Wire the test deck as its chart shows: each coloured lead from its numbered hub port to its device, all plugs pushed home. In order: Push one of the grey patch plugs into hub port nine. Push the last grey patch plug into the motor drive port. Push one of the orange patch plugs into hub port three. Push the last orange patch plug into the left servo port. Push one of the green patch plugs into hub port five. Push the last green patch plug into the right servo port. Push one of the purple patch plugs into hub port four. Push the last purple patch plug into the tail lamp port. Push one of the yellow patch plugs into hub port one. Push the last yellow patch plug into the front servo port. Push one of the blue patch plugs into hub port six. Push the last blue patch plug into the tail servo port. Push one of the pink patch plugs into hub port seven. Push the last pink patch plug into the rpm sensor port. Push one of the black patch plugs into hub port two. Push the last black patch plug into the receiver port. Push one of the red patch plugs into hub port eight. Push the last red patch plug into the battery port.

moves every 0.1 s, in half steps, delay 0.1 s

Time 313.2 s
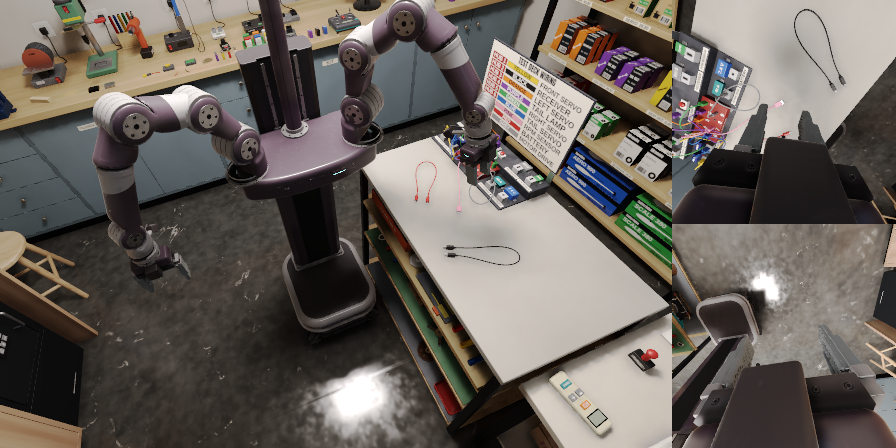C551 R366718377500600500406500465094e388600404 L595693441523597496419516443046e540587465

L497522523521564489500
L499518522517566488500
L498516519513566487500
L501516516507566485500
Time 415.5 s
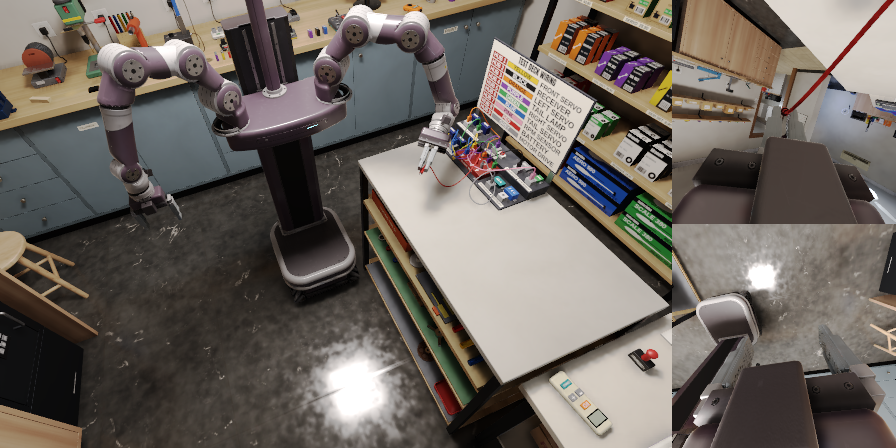C551 R344718434500600500407500465094e365600461 L560701463461539416592512463011e550619521

L543468500491444541500
L544474501490444543500
L547478501490446545500
L544484501489448547500
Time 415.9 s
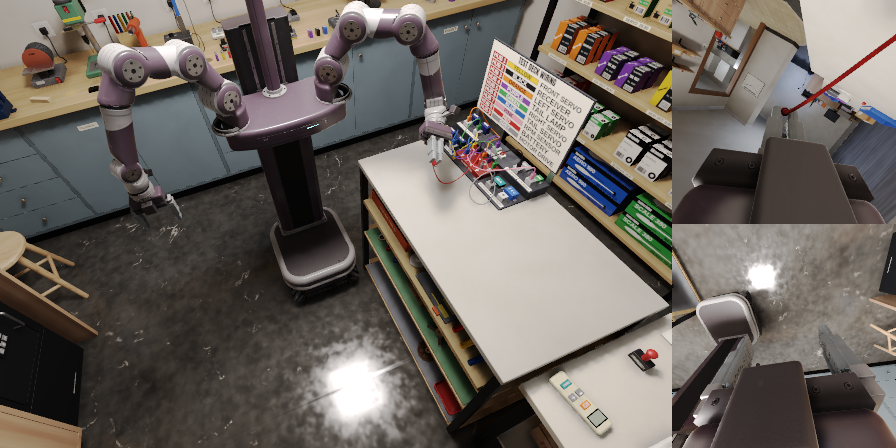C551 R344718434500600500407500465094e365600461 L569693463492525404591540502011e548616525

L544486501486450547500
L546488500485450549500
L543492500487452550500
L543494500487454550500
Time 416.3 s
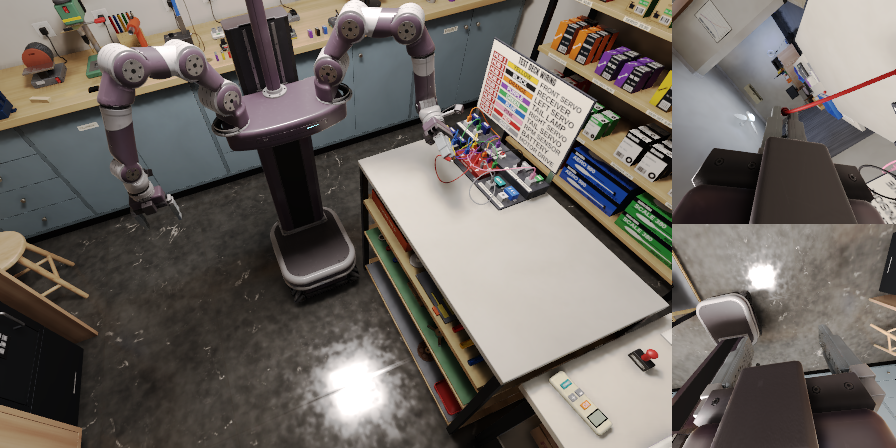C551 R344718434500600500407500465094e365600461 L579690463521517404565571527011e547616524

L543496500484454551500
L543496500484454551500
L543496500482454552500
L543498500482456552500
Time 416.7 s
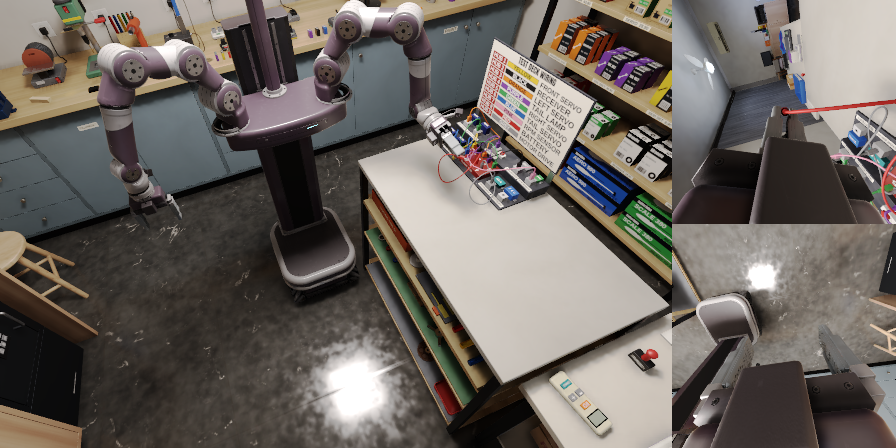C551 R344718434500600500407500465094e365600461 L589689463546518413523592531010e545613519

L543500500481456551500
L544500501481456551500
L544500501481456551500
L546500500478456551500
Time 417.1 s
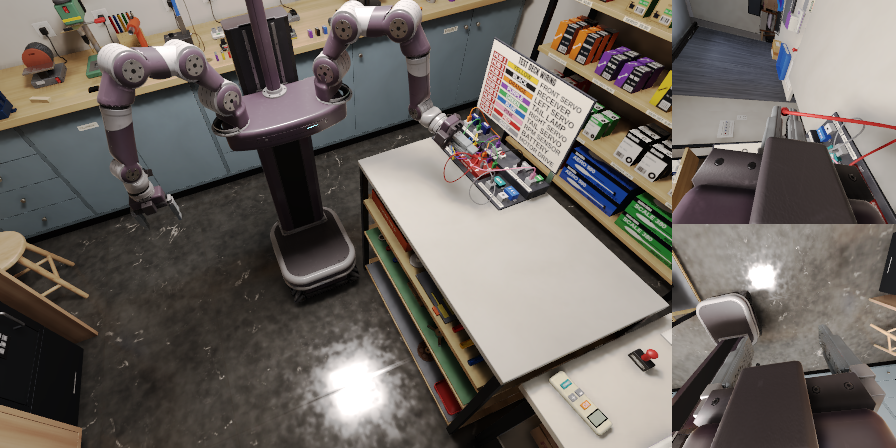C551 R344718434500600500407500465094e365600461 L598690464563527428477596517010e542609514

L546502500478456551500
L546504500478456551500
L547506498479456550500
L550508498479456550500
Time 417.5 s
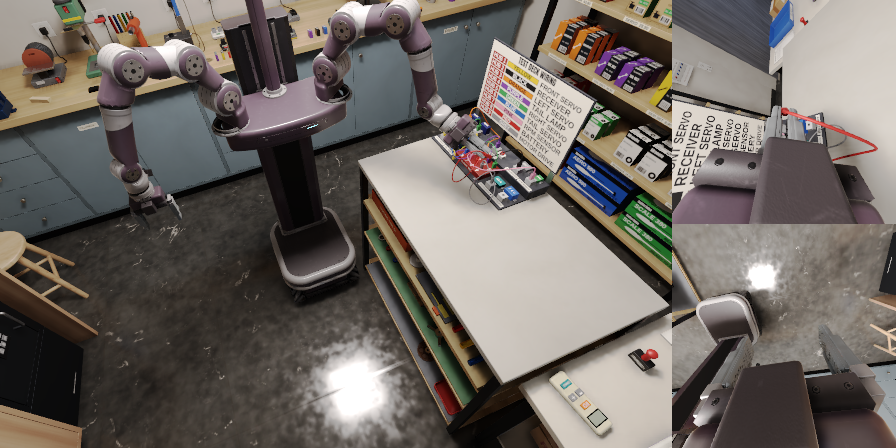C551 R344718434500600500407500465094e365600461 L608691464571542444442581487010e540605511

L551512499479456550500
L550516501479456550500
L550522501481456548500
L550532501482454547500
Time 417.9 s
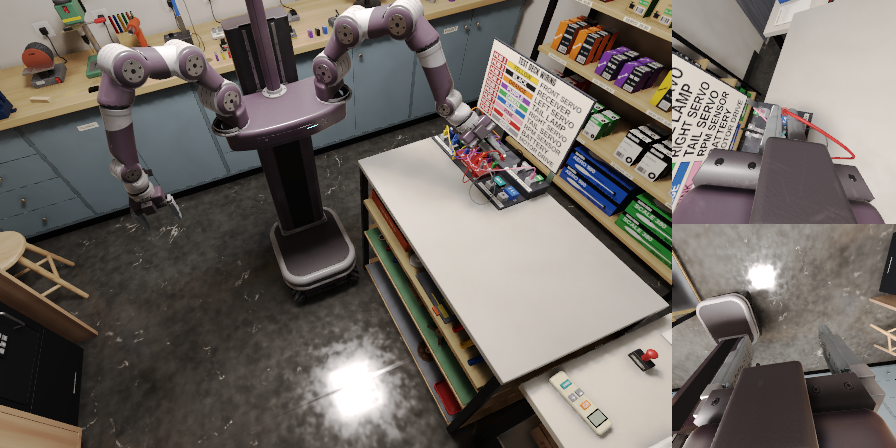C551 R344718434500600500407500465094e365600461 L619694464569560459428551453010e542605508

L544546501482454547500
L537558501481454544500
L526576502481454544500
L513588503485460536500
